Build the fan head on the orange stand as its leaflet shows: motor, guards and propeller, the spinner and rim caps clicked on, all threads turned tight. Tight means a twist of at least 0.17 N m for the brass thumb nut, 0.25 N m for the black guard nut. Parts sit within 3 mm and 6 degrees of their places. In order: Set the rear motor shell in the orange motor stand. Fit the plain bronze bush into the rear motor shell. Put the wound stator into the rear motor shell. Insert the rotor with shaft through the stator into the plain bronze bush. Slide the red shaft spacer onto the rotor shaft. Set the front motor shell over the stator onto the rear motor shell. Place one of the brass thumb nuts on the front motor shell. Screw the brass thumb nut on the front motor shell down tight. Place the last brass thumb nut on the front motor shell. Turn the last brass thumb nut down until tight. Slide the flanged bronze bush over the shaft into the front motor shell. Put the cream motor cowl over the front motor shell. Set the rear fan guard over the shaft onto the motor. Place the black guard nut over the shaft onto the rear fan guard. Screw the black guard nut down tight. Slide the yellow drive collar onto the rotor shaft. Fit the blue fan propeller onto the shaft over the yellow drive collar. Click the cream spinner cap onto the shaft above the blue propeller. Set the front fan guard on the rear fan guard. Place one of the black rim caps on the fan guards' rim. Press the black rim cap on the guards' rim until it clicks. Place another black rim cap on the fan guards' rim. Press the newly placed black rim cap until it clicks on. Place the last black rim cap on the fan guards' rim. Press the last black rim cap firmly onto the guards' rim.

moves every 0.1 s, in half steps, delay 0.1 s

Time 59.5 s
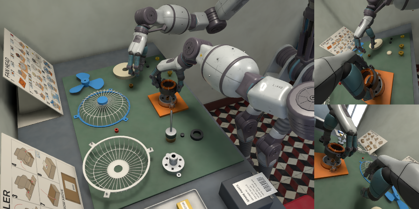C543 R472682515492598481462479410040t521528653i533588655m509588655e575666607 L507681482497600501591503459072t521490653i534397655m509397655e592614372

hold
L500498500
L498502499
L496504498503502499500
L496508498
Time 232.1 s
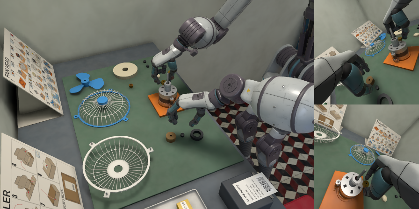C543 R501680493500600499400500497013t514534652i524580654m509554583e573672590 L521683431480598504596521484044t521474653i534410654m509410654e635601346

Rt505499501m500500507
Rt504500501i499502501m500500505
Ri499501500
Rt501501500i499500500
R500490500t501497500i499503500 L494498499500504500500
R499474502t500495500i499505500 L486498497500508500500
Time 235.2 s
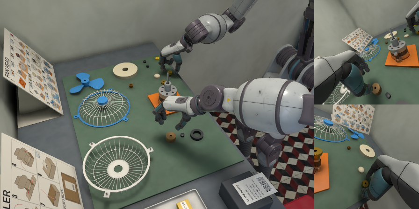C543 R510697534500600500408500538022t521528653i522588655m509554592e602670616 L508682428481598508589521459044t521474653i534410654m509410654e622588347

hold
Rt500503500i500497500
Rt501507500i501494500
Ri501494500
Rt500506500i501494500
Rt500504500i501494500
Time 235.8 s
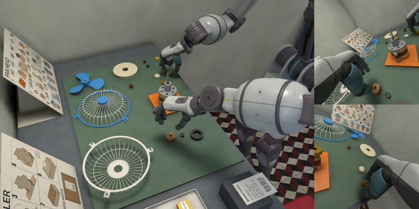C543 R510697534499600500408499538015t522533653i523583655m509554592e602670616 L508683428481598508589521459044t521474653i534410654m509410654e622588347

Rt500504500i501494500
Rt500505500i501494500
Rt500503499i500496499
Rt500509497i501491497m500500498
Rt501515496i502485495m500499496
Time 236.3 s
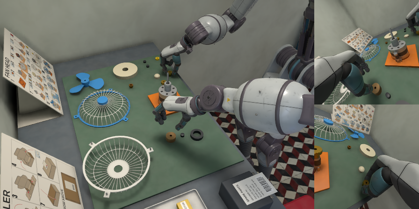C543 R510697534499600500408499538008t522537654i524577656m509554592e602670616 L508682428481598508589521459044t521474653i534410654m509410654e622588347

Rt501517495i502484495
Ri503484495m500500496
Ri503483495m500500496
Rm500500496
Rm500500496
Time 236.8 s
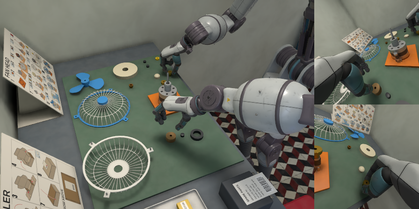C543 R510697534499600500408499538006t521539653i524576655m509554587e602670616 L508683428481598508589521459044t521474653i534410654m509410654e622588347

R500496500
R501482498t502516495m500500496
R499462497500498500500
R499438488500496500500e466496496
R498418478500492500500m500502498e450498487
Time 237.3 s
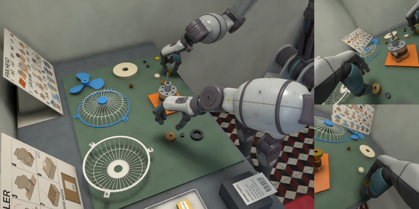C543 R510694534499600500408500538005t521539653i524576655m509553581e601670615 L508683428481598508589521459044t521474653i534410654m509410654e622588347

R497408462500488500500e435502472
R498408449501484498500e425504458
R497410433501480498500e417502447
R498418427501478498500e418502441
R498438436500480500500
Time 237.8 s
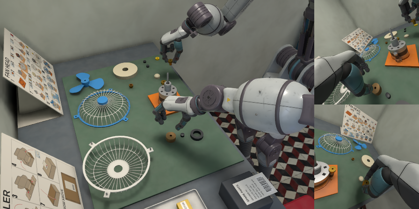C543 R510672524499600500404499527006t521539653i524576655m509555579e585670607 L508682428481598508589521459044t521474653i534410654m509410654e622588347

R498458449498484499500
R498466456498486499500e457498466
R498466456498486499500e420460505
R499464443500482500500e387430521
R496458423500476500500e382430496
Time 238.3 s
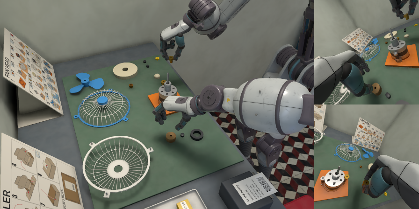C543 R510660509499600500401499513006t521539653i524576655m509555579e569667598 L508683428481598508589521459044t521474653i534410654m509410654e622588347

R497462403499470497500e409460454
R498470393499466497500e436484429
R499486395498466499500e458498430
R499504404496470498500e475504441
R499522425496476498500
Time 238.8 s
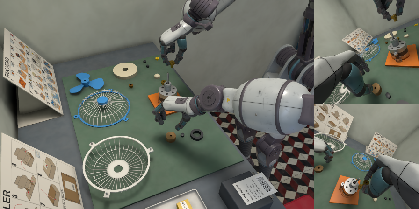C543 R510652486499600501401499487006t521539653i524576655m509555579e547657587 L508683428481598508589521459044t521474653i534410654m509410654e622588347

R498532444498482499500t503516496
R498542461497486501500
R499544472497490501500
R500542482
R501538489498496499500
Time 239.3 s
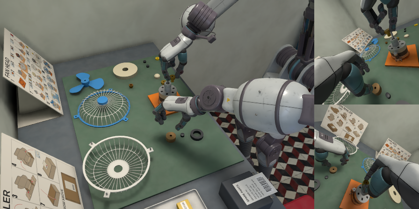C543 R510660472500600501404500472006t522539653i524576655m509555579e547659581 L508683428481598508589521459044t521474653i534410654m509410654e622588347

R499536493
R500536496
R502538496
R501542498e514506516
R501542498
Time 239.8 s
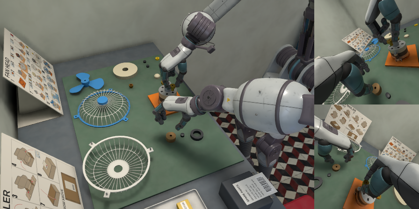C543 R510669470500600500404500470006t523539653i524576655m509555579e551662583 L508683428481598508589521459044t521474653i534410654m509410654e622588347

R500540500
R500528500
hold
R500502500
hold
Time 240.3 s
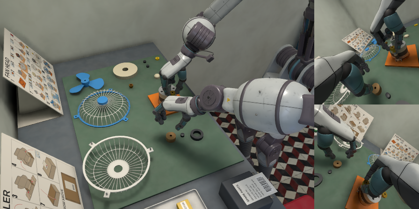C543 R510677470500600500404500470006t523539653i524576655m509555579e554663585 L508682428481598508589521459044t521474653i534410654m509410654e622588347

hold
hold
R498500504499498502500
R497500505500498504500
R499500506
hold
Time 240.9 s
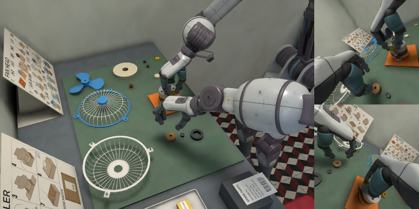C543 R510677471499600500405499470006t523539653i524576655m509555579e554663587 L508683428481598508589521459044t521474653i534410654m509410654e622588347

R500502500
hold
hold
hold
hold
R500500500501500503500
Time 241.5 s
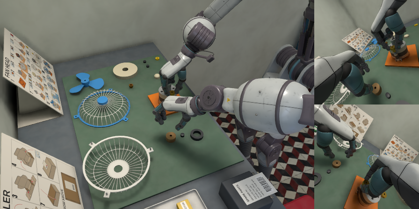C543 R510678471498600500405498470006t523539653i524576655m509555579e554663587 L508683428481598508589521459044t521474653i534410654m509410654e622588347

R503502499
R503502499501500503500
R500500500501500503500
R500500500
R500508500
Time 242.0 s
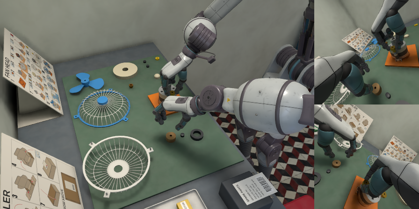C543 R510678471496600500405496470006t523539653i524576655m509555579e555663587 L508683428481598508589521459044t521474653i534410654m509410654e622588347

R500516500
R499514502
hold
hold
hold
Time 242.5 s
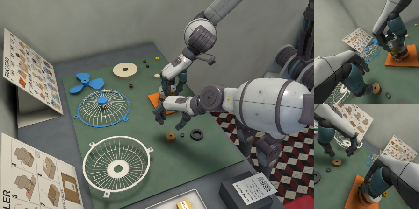C543 R510680471496600500405496470006t522539653i524576655m509555579e556663588 L508682428481598508589521459044t521474653i534410654m509410654e622588347

R500500500500506500500
R500500500500512500500
R498502499500520500500
R498500499500524500500
R498500499502530501500e506514463
R498500499502534501500
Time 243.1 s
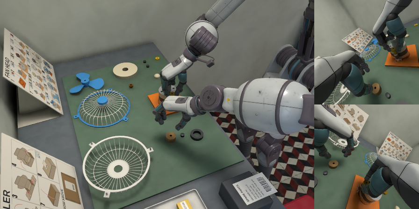C543 R510680471496600500402496481007t522538653i524576655m509555579e557666583 L508683428481598508589521459044t521474653i534410654m509410654e622588347

R498500499502534501500
R498502499502534501500
R498500499502532501500
R498500499502528501500
R498502499502520501500
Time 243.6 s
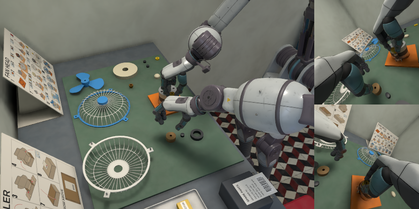C543 R510680471496600502401496511007t522538653i524576655m509555579e560670572 L508683428481598508589521459044t521474653i534410654m509410654e622588347

R498500499502514501500
hold
hold
Rt502512497i502488496
Rt500504499i500496499
Rt500499500i500501500
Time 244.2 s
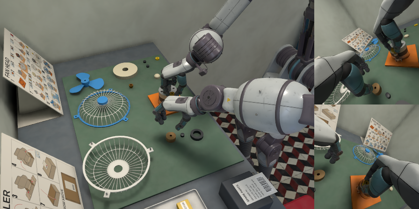C543 R510680471496600503402496521008t521537653i524576655m509555579e561671568 L508682428481598508589521459044t521474653i534410654m509410654e622588347

hold
Ri500501500
Rt501500500i500501500
Rt501498500i500503500
Rt500495500i499506500m500499504
Rm500499508
Rt500498500i499503500m500498509
Rt500501500m499500508
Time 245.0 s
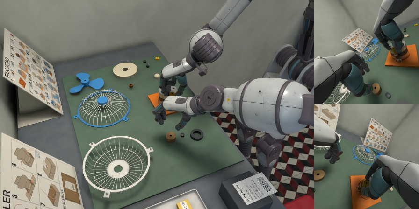C543 R510680471496600503402496521017t521532654i523583655m509554585e561671568 L508683428481598508589521459044t521474653i534410654m509410654e622588347

Rm499500506
Rm500500503
R503500499506502506500m500501502
R504498500510498512500e520514484
R504498497509486509500m500501501
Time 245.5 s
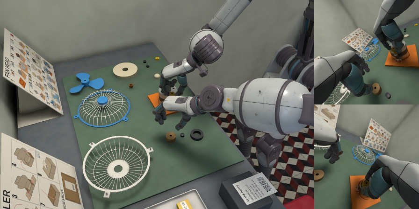C543 R510680471494600505403493522015t521533654i523583655m509554592e561671568 L508682428481598508589521459044t521474653i534410654m509410654e622588347

R503500499506470501500m500500501
R497498501506440497500
R499502502506412492500
R501502503506398489500
R501500503506396489500e449426618
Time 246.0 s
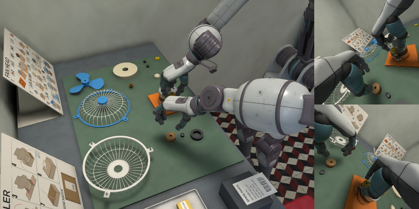C543 R510680471490599509404493473015t521533654i523583655m509554593e559669578 L508683428481598508589521459044t521474653i534410654m509410654e622588347

R500498500506394489500
R500498500504400488500t500503500i500496500
R500498500500432491500t500506500i501493500
R500498500497470494500t500506500
R502500501495504497500t500506500i501495500
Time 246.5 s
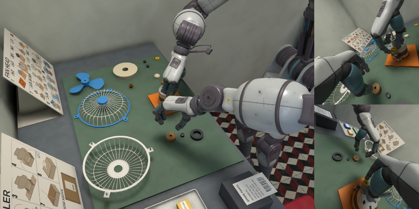C543 R510680471490599508449502414009t522536654i524578655m509554593e546651599 L508683428481598508589521459044t521474653i534410654m509410654e622588347

R500500500496528500500t500506498i500494498m500500499
R500500500495562504500t501513496i502486496m500500496
R500500500494592508500t502515495i502484494
R501500498493610510500t502513496i502487496m500500496e558582400
R501498498493610510500t502515496i502485495m500500496
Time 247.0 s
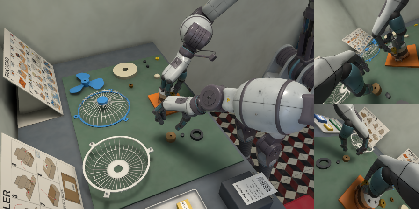C543 R510680471492599507415497448005t521539653i524575655m509554589e553659593 L508683428481598508589521459044t521474653i534410654m509410654e622588347

R503498499495588509500t503518495i503483495m500500496
R503498499498562508500t504520494i503482494m500500496
R500498500501546507500t505518495m500500496e511520440
R500498500499542506500t504516495i502483494m500500496
R499498497499542506500t504514496i502486495e540530429
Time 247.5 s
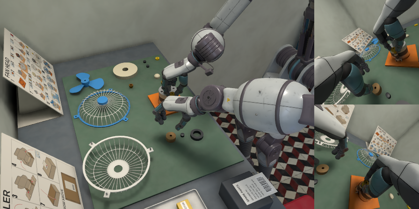C543 R510680471492599506401491508005t520539653i524575655m509555583e563672572 L508683428481598508589521459044t521474653i534410654m509410654e622588347

R499498497500534504500t502507498i501493498m500500499e566538424
R501498498501520503500t500501500i501501500m500500502e555530443
R500498500502500501500t501500500i500501500e536516476
R500498500504482500500t501499500e528512499
R498500499505452498500i499500500
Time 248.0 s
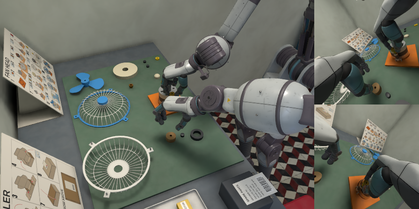C543 R510680471492599507404490525008t519538653i524577655m509555583e575679559 L508682428481598508589521459044t521474653i534410654m509410654e622588347

R500502500507418495500t500499500i500501500
R499500502508396493500t500495500i499506500m500500501
R499500502507388490500t500495500i499507499m500499504
R499500502507386488500t501495500i499505500m500500507
R499500502507388488500t502501500i500499500m500500506
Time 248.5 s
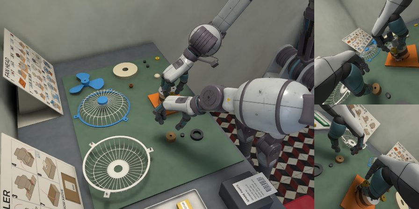C543 R510680471490599509414496449015t520533653i523583655m509554586e568673579 L508682429481598508589521459044t521474653i534410654m509410654e622588347

R499498502503412490500t501506500i500496500m500501506e435432579
R500498500499452493500i501494500
R500498500496490495500t500505500i500495500m500500502
R502500501495516497500t500499500i500495500
R502500501495548502500t500503499i500497499
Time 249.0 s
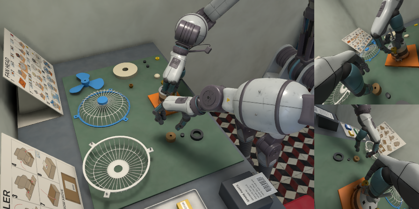C543 R510680471491599508447502415010t521536654i523578655m509555593e556661594 L508683428481598508589521459044t521474653i534410654m509410654e622588347

R500500500494584508500t502512497i502490497m500500497
R501500498493606510500t502521494i503482493m500499496
R501498498492614511500t503522493i504480493
R501498498492614511500t504522493i503480493m500500496e561552369
R501498498493614512500t505521494i503482494m500500497
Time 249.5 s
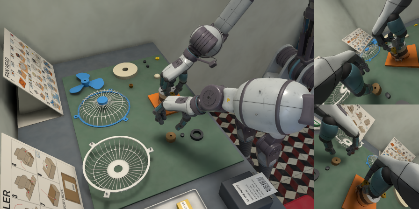C543 R510680471492600506403494478004t519539652i525575654m509554589e571675577 L508682428481598508589521459044t521474653i534410654m509410654e622588347

R501498498497588510500t503510498i501491497m500500499
R502498496502548505500t501500500i500501500m500500502
R499498497504508502500t501499500
R500498500504482500500t501498500i499500499m500500502e483494523
R499498502505452498500i500500499
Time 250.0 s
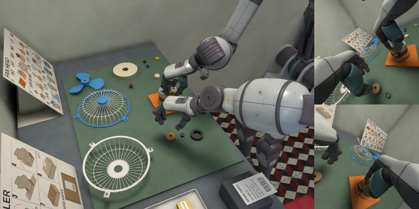C543 R510680471492599507404490525007t518538653i525577654m509554589e580681556 L508682428481598508589521459044t521474653i534410654m509410654e622588347

R498500499507418495500t501498500i500501500e459474603
R498500499509396491500t501498500i500502500
R499498502507388490500t500498500
R499500502506388489500i500501500e430434623
R500498500505388487500t502500501i499503501m500501503
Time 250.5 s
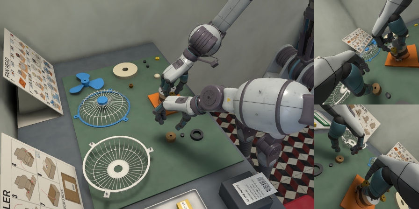C543 R510680471490599509414496449011t519535653i524579654m509554590e568673579 L508683428481598508589521459044t521474653i534410654m509410654e622588347

R499498502503412490500t502504501i499499501
R497496501499450493500t502505500i499498500
R500500500496490495500t501506500i500495500
R500498500496518498500t500504499i500497499
R501500498495550502500t501513496i501490497m500500498
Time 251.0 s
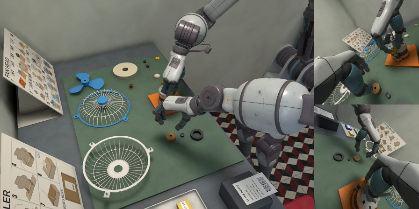C543 R510680471491599508447502415009t521537654i523578655m509555592e555661594 L508683428481598508589521459044t521474653i534410654m509410654e622588347

R500500500492582507500t502521493i503482493m500499496
R501500498491604509500t504524492i504479493
R501498498492614511500m500500496
R499496497494616511500m500500496e561554365
R501498498494614511500t507523493m500500496
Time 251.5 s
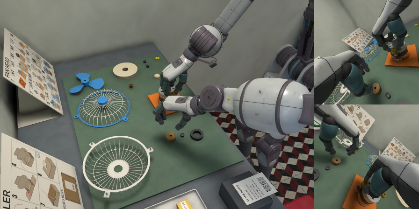C543 R510680471493600506403494478005t518540652i525575654m509554587e571675577 L508682428481598508589521459044t521474653i534410654m509410654e622588347

R501496498497586510500t508522493m500500496
R502498496501544507500
Rt509522493m500500496
hold
Rt509520494i501482494m500500497
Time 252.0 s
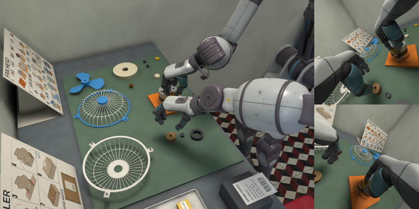C543 R510680471491599507404490526004t517540652i525575654m509554582e580681557 L508682428481598508589521459044t521474653i534410654m509410654e622588347

Rt504510497i500491497m500501500
Rt499500500i501500500m500500502
Rt499500500
Rt500499500i501500500
Ri500500499
